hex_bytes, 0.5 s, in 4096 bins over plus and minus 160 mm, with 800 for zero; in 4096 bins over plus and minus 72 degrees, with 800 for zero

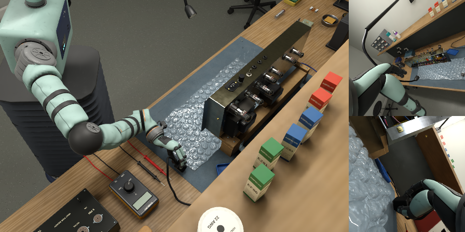R 18 991 526, 35 71 -61, 61 -67 -42, 17, tips 13 24 104, 18 54 105, 3 52 105. L -160 421 916, 0 100 0, -100 0 -3, 81, tips 13 10 103, 18 -89 104, 3 -89 105. Camera 1021, 0 80 59, 100 0 0

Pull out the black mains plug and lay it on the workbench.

8028017E1800800800B1D7F073D82B80186F8117F5855810800800800800800800000800800800800800800800800800
